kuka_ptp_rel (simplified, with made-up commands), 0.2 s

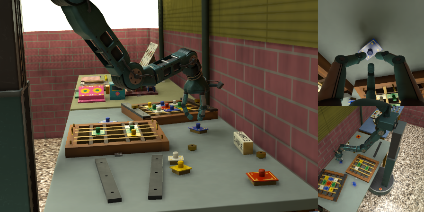R joints -29 30 77 12 -68 163, 535 271 65, 0 0 -100, -70 -71 0, 27, tips 0 -22 152, 19 11 153, -19 11 153. Torso joints 702. Base. Camera 104 -1409 438, 16 97 -19, 98 -17 -3

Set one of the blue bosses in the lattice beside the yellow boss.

PTP_REL {A1 0.09, A2 0.56, A3 -1.32, A4 -0.20, A5 0.78, A6 0.10}
GRIP(26.8)
